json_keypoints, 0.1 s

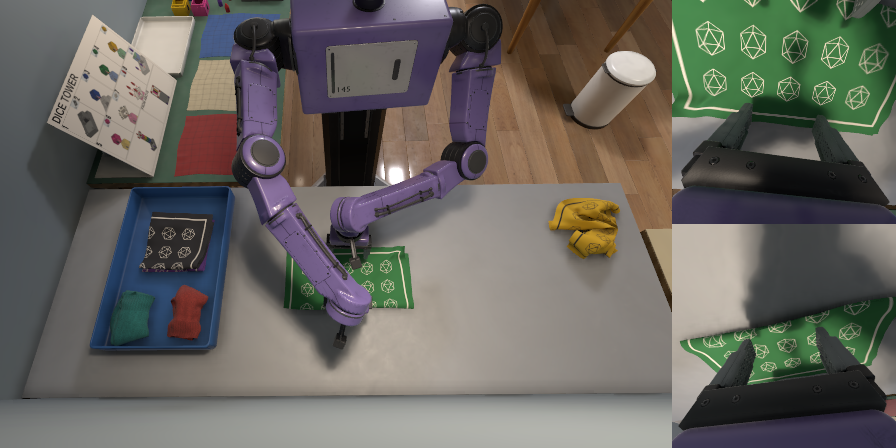R 582 -92 832, -22 3 -97, -12 -99 0, 85. L 447 -76 831, 7 -1 -100, -12 -99 0, 85. Base. Camera 784 -129 1757, -42 3 -91, 9 100 -1
{"right": {"points": [609.1, -95.5, 949.0, 588.7, -39.6, 832.3, 575.6, -143.9, 831.9]}, "left": {"points": [439.1, -74.8, 950.8, 440.6, -127.7, 831.0, 453.6, -23.6, 831.1]}, "base": [0.0, 0.0, 0.000]}

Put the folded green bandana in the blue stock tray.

{"right": {"points": [605.5, -93.2, 927.7, 584.1, -37.7, 811.0, 572.8, -142.2, 810.6]}, "left": {"points": [439.4, -76.5, 929.6, 441.9, -129.3, 809.8, 453.1, -25.0, 810.0]}}
